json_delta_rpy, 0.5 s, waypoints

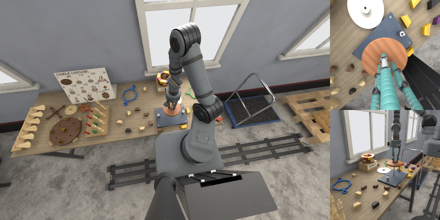R 416 37 177, 0 0 -100, -1 -100 0, 31. Base. Camera 3 158 943, 46 -7 -89, -16 -99 0

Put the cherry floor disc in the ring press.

{"arm": {"position": {"x": 0.5, "y": 2.5, "z": -11.3}, "grip": 0.20}}
